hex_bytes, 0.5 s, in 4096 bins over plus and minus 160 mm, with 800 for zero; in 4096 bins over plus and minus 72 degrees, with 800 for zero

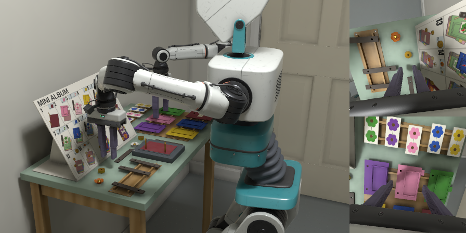R -59 692 1845, 0 100 1, 40 0 92, 90. L -229 685 1400, 0 100 0, -91 0 41, 30. Base. Camera 728, 0 36 93, 100 0 0

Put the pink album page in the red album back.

8067FC92E8008008004C0800800800800800800C44800800800
